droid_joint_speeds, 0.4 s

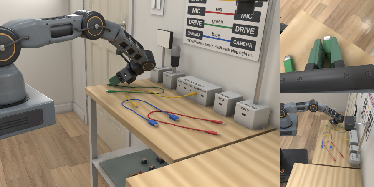R joints 0 76 50 -137 -91 -136, 585 133 824, -44 68 -59, 84 54 0, 16. Torso joints 494. Base. Camera -178 -873 1207, 64 69 -33, 74 -67 3

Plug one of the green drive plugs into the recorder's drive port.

[0.05, -0.17, 0.18, 0.02, 0.02, 0.00, 1.00, 0.000, 0.000, 0.000, 0.000]
